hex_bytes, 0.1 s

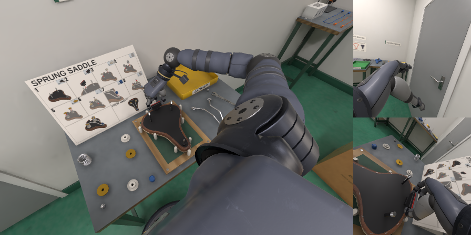R -92 523 459, 0 100 1, -83 0 -56, 28, tips 15 18 125, 14 77 126, 6 45 63, -10 42 56, -22 42 51. L -578 212 -58, -71 50 50, 70 42 57, 96, tips 15 12 123, 21 -106 124, 4 -106 125, -13 -107 122, -28 -104 102. Base. Head -50 53. Camera 1417, 0 80 59, 100 0 0

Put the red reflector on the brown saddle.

80580480F800800800DCC800800800800800800800800800800800800800800800800800800800800800000800800800800800800800800800800800800800800800800800800800800
